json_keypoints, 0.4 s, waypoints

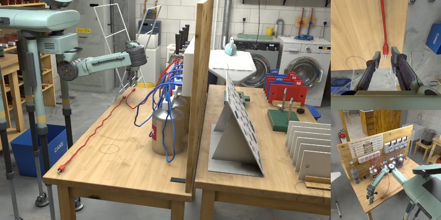R 450 405 860, 1 13 -99, -100 5 0, 27. Base. Camera 1012 -1553 1458, -16 92 -36, 98 18 3
{"arm": {"points": [449.7, 389.6, 979.5, 474.0, 403.8, 860.4, 426.7, 406.3, 860.5]}, "base": [0.0, 0.0, 0.000]}

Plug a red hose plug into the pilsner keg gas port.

{"arm": {"points": [450.9, 386.6, 941.6, 474.7, 399.9, 822.3, 427.4, 402.3, 822.6]}}
